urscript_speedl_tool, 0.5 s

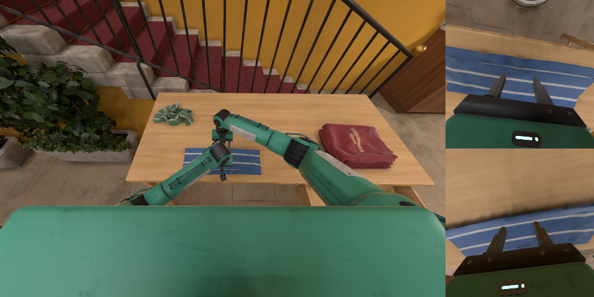R -1 730 475, 0 99 -13, 100 -1 -3, 60. L -8 723 352, 1 98 21, -100 0 4, 60. Base. Head 0 57. Camera 1606, 0 84 54, 100 0 0

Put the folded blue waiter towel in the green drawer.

speedl(in_tool([0.005, -0.009, 0.075, 0.00, 0.00, 0.00]), a=5) # right
rq_move(115) # right
speedl(in_tool([0.021, 0.009, 0.072, 0.00, 0.00, 0.00]), a=5) # left
rq_move(110) # left
set_base([0.000, 0.000, 0.000])
set_head([0.00, 0.00])
